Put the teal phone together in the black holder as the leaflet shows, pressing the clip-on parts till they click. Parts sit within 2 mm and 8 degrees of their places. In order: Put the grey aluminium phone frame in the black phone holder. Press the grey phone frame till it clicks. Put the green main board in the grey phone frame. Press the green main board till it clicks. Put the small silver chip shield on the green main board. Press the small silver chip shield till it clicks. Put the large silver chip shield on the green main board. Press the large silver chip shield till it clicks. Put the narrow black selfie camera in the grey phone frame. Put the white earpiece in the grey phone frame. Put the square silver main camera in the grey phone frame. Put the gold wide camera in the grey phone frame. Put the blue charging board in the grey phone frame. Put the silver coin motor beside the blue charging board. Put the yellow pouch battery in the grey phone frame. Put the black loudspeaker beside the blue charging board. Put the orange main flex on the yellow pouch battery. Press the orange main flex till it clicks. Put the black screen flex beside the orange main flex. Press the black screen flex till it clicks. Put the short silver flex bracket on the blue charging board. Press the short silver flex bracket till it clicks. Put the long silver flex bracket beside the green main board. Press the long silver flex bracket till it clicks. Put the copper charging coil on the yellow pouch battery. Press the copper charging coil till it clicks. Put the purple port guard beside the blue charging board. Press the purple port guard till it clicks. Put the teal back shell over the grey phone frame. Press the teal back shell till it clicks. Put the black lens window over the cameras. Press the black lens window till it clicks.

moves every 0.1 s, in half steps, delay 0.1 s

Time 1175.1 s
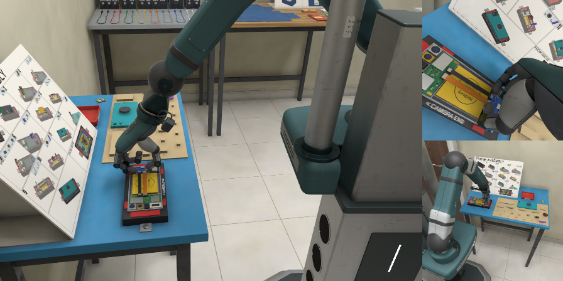C532 R463624424523597501403523495012t517528606i518566608m506544574e540503432

R504502501
R504500501
hold
hold
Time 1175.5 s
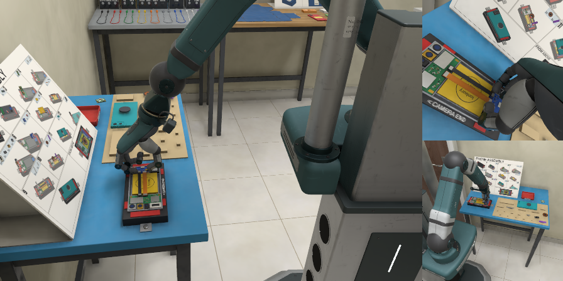C532 R464625424523597501403523495011t517528606i518566608m506544574e540503432

hold
R500498500
R498494499
R498484499
R500478500
R500484500
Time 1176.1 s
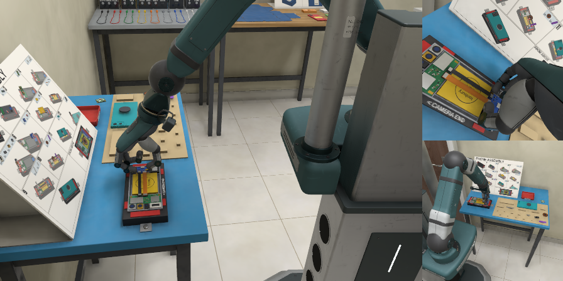C532 R464623424523597501403523495011t517528606i518566608m506544574e541502432

R500494500
hold
hold
R501504498
